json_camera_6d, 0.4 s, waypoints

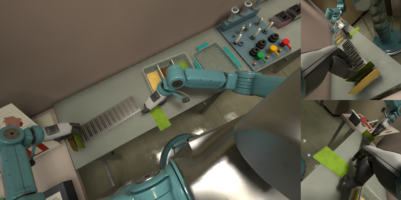R 19 38 792, 5 32 95, -88 46 -11, 36, tips 16 12 112, 15 82 113, 6 43 74. L -324 145 711, 6 33 94, -85 52 -12, 14, tips 15 -32 125, 21 -61 125, 4 -61 126. Base. Camera 786, -5 -33 -94
{"right": {"position": [0.019, 0.038, 0.792], "rotation": [0.470, 0.828, -0.307, -0.881, 0.460, -0.107], "gripper": 0.036, "thumb": [0.016, 0.012, 0.112], "index": [0.015, 0.082, 0.113], "middle": [0.006, 0.043, 0.074]}, "left": {"position": [-0.324, 0.145, 0.711], "rotation": [0.530, 0.790, -0.308, -0.846, 0.520, -0.123], "gripper": 0.014, "thumb": [0.015, -0.032, 0.125], "index": [0.021, -0.061, 0.125], "middle": [0.004, -0.061, 0.126]}, "base": [0.000, 0.000, 0.000]}

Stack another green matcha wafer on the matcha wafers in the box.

{"right": {"position": [0.022, 0.045, 0.818], "rotation": [0.485, 0.817, -0.313, -0.873, 0.475, -0.112], "gripper": 0.036, "thumb": [0.015, 0.012, 0.112], "index": [0.015, 0.082, 0.112], "middle": [0.006, 0.043, 0.074]}, "left": {"position": [-0.325, 0.153, 0.732], "rotation": [0.545, 0.783, -0.300, -0.837, 0.530, -0.137], "gripper": 0.014, "thumb": [0.015, -0.032, 0.125], "index": [0.021, -0.061, 0.125], "middle": [0.004, -0.061, 0.126]}, "base": [0.000, 0.000, 0.000]}
